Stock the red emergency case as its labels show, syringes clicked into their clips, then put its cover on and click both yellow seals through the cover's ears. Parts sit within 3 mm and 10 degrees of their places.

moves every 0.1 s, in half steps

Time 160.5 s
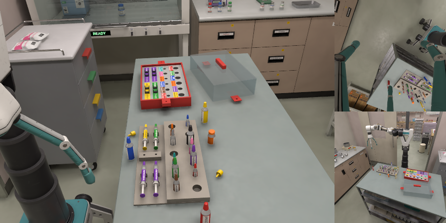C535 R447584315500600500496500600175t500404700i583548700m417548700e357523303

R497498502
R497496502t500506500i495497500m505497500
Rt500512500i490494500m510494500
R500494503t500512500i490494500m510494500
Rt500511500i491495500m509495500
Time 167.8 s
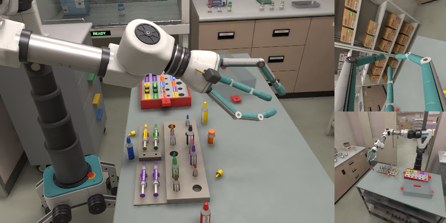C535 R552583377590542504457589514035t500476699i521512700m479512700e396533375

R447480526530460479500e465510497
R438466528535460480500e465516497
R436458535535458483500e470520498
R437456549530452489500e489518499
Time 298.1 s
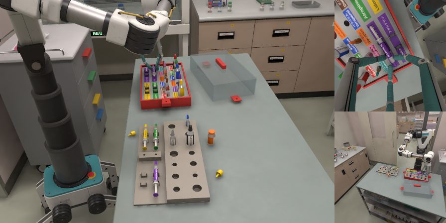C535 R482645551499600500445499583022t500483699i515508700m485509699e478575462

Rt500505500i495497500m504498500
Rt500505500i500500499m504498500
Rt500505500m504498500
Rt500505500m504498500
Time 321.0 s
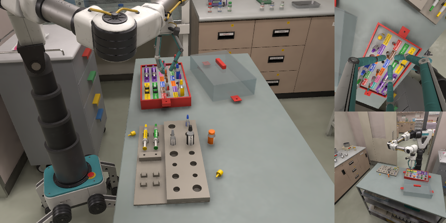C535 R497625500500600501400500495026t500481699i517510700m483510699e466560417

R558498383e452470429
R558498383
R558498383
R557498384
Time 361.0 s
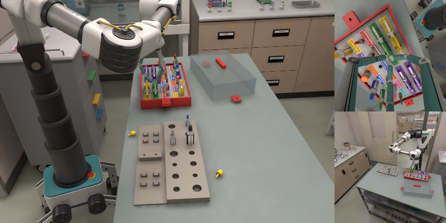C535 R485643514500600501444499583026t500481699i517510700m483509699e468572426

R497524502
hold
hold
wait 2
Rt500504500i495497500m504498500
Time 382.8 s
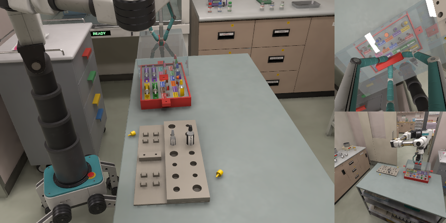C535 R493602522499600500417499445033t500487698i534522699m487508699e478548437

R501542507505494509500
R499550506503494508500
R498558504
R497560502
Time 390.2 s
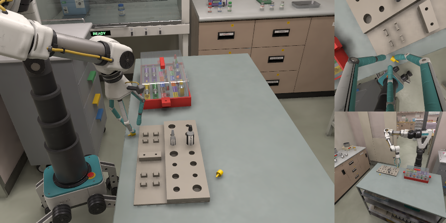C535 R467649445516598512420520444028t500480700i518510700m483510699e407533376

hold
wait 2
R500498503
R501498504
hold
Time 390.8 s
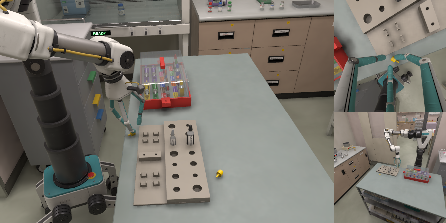C535 R467649445517598512420520444028t500480700i518510700m483510699e407533376

hold
hold
hold
R497508500500502500500
R497520500
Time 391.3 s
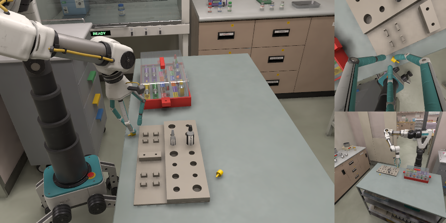C535 R467649445517598512419520445028t500480700i518510700m483510699e407533376

R497528500
R497528500499502498500
R497520500
hold
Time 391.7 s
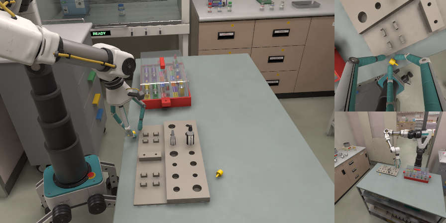C535 R467654444517598512419521445028t500480700i518510700m483510699e410534377

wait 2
Rt500503500i497499500m502499500
Rt500506500i495498500m504498500
hold
Rt500506500i496497500m504498500
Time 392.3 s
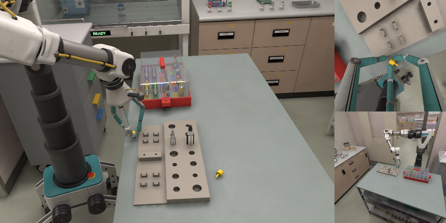C535 R467654444517598511419521445019t500485700i514508700m486508699e410534377

Rt500506500i496497500m504498500
Rt500506500i499500500m500500501
Rt500506500m500501500
Rt500506500
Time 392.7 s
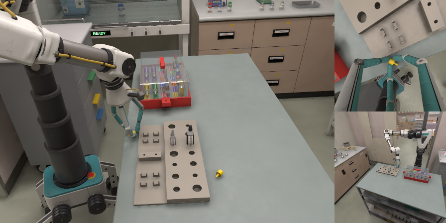C535 R467654444517598511419521445013t500492700i513507700m486508700e410534377

Rt500502499i498499499m502499499
Rt500504498i493496498m508495498
Rt500507496i488493495m513492495
Rt500507497m512494496
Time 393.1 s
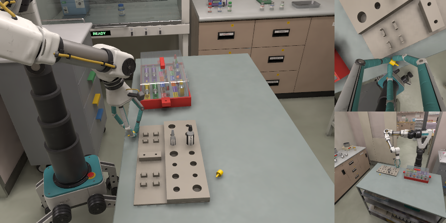C535 R467654444517598511419521445009t500495699i512506699m488506700e410534377

R498494504
R498476504t500505498
R498452504
R498422501e453478491
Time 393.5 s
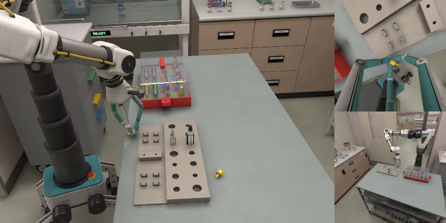C535 R468651445517598511419521445008t500496698i511506699m488506699e408533377

R499400498502500499500e438476493
R506390488506498495500e417470491
R514396476511496489500
R525428460520494480500
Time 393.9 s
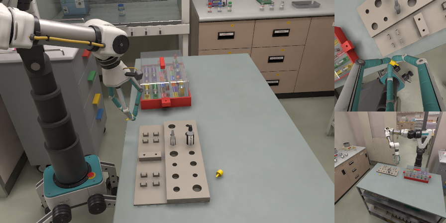C535 R468636443519597513419523445008t500496698i511506699m488506699e396529375

R534462446525492473500
R541488435527492469500e400496502
R544498430527492466500e408526503
R547502430527492466500e414560501
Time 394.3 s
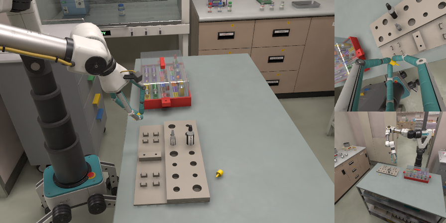C535 R476629434534589530428545447008t500496698i511506699m488506699e379526376

R545504431528492465500
R545504431528492465500
R545506434528492465500
R546504436527492466500i489496497
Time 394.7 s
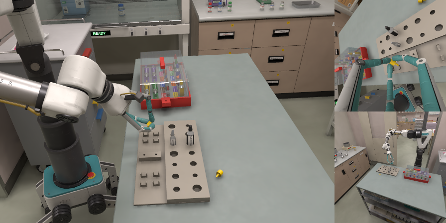C535 R485629422549575545441566454008t500496698i511506699m488506699e367543377

R547506437527492466500
R547504437526492465500e494642528
R547506437526492465500
R549514439527492466500
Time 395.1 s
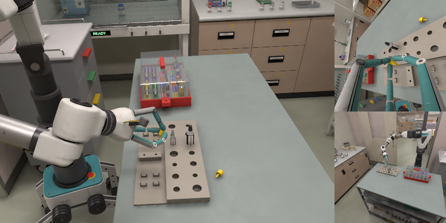C535 R494629411559555559458583463008t500496698i511506699m488506699e364566381

R546528441524494469500
R537554456519496475500
R523576471512496483500m512496496
R511580489e549578533
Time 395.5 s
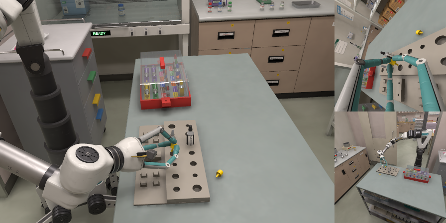C535 R501636403564537567474593474008t500496698i511506699m488506699e372583386

R505568496e536572536
R500544503e522554528
hold
hold
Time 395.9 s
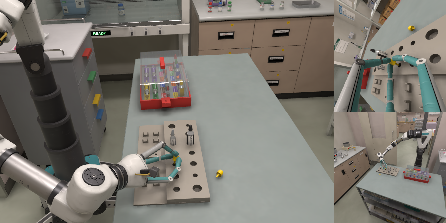C535 R502645403564536568475593474008t500496698i511506699m488507699e376593391

hold
Rt500504499i488495496
hold
R500496503497500502500
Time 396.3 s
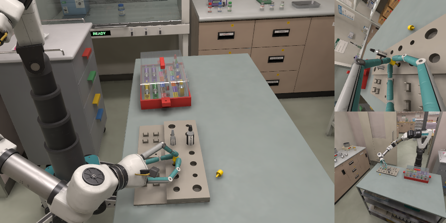C535 R502646403564536568475593474008t500496698i511506699m488506699e376593391

R500496503495500504500
R501496504492500506500
R501496504492500509500
R501498504492500509500
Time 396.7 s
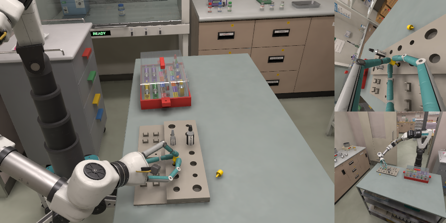C535 R502646403563541566472591471008t500496698i511506699m488506699e376590389

R500502503492500506500
R500508503495500504500
R500514503
R500512503
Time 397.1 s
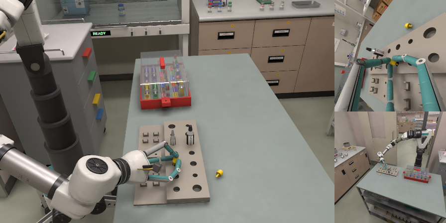C535 R502647403562545565469589468008t500496698i511506699m488506699e376589388

hold
hold
hold
hold
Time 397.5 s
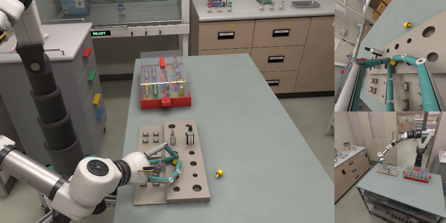C535 R502648403562545565469590468008t500496699i511505699m488506699e376589388

Ri488497496m512495496
R497500502
hold
hold
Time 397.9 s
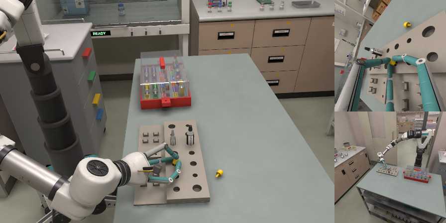C535 R502649403562544565469590468008t500495699i511505699m488506699e376589388

R498498501t500502499i494498498m506498498
Rt500501500i499500500m500501500
R500496503t500499500i501501500m499501500
R500492503498498501500t500499500i501501500m499501500
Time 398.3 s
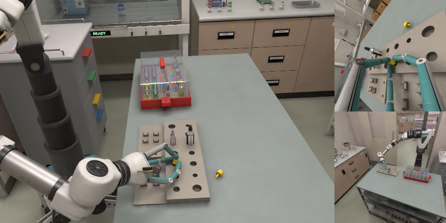C535 R502649402562545565469590468010t500495699i512505700m487506699e376589388

R501476504497498502500t500498500i502502500m498501500
R502460503492494503500t500497500i502502500m498501500
R502456503485488507500t500488500i506504500m494504500
R504464502477482510500t500488501i504503500m495503500
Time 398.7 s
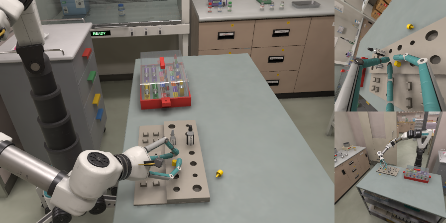C535 R502644403559548565468587463018t500489699i516508700m484508700e377584385

R505476503471478515500i501502500m498502500
R507484505470474516500m502500500
R505488506467474516500t500499500
R504492505467474516500
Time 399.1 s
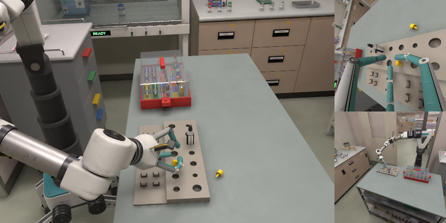C535 R502642403545564562468577444027t500481700i517510700m483510700e384572379

R504492505467474516500
R505492506467474516500
R505492506467474516500
R503492508467474516500
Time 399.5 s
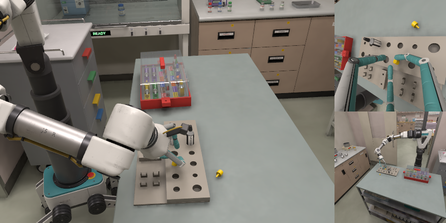C535 R502642402529579554471561426027t500480700i517510700m483510700e394560377

R503490508468474517500
R503490508468474517500
R505492509468474517500e573446506
R505494509467474516500e573446509
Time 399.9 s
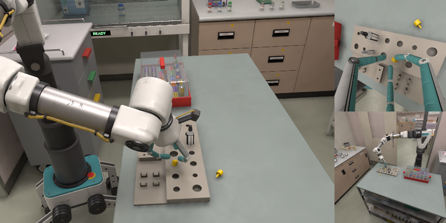C535 R502642402513590541478543412027t500480700i517510700m483510700e405552376

R501496512467474516500
R503496510467474516500
R502496509468474517500
R502494509468474517500
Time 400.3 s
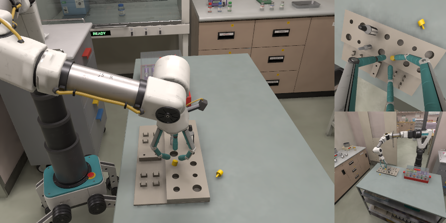C535 R501643402499597523490523403027t500480700i517510700m483510700e416546379

R502496509467474516500
R500496510467474516500
R500496510467474516500
R500496510467474516500
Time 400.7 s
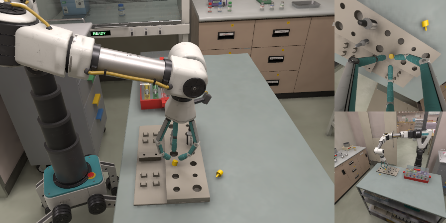C535 R501643402487599503504504400027t500480700i517510700m483510700e427543382

R500496510467474516500
R500498510468476515500
R499504508474480513500
R498510507482486509500
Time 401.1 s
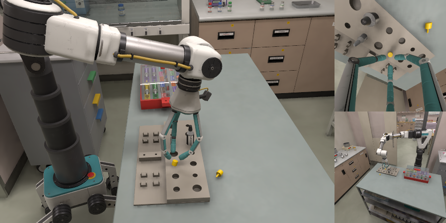C535 R501643402480597485517488402027t500480700i517510700m483510700e437541387

R497508502489492506500
hold
hold
hold
R497498502
